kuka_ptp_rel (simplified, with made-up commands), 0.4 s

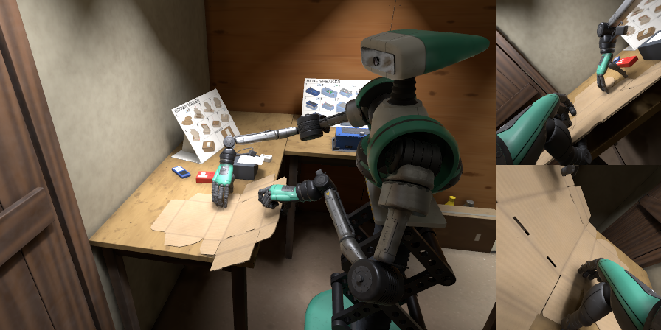R joints 63 21 -57 46 89 -72 -77, 583 -129 821, 0 -5 -100, 5 100 -5, 88, tips 15 -5 124, 21 99 125, 4 98 125, -12 99 122, -28 98 106. L joints 16 37 -59 136 -26 -77 64, 388 42 907, 43 -5 -90, -90 10 -43, 27, tips 17 -18 107, 17 -76 108, 6 -44 74, -10 -40 66, -22 -39 60. Torso joints 292. Base. Camera 262 979 1572, 18 -87 -46, -98 -20 -1

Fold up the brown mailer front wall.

R: PTP_REL {A1 -0.03, A2 -0.04, A3 -0.02, A4 -0.06, A5 -0.01, A6 0.04, A7 -0.03}
R: GRIP(89.9)
R: SET_index({index_x -0.1, index_y -1.4, index_z 0.0})
R: SET_middle({middle_x 0.1, middle_y 1.8, middle_z 0.3})
L: PTP_REL {A1 9.56, A2 -5.43, A3 7.32, A4 -2.09, A5 15.77, A6 -7.14, A7 -8.56}
L: GRIP(26.4)
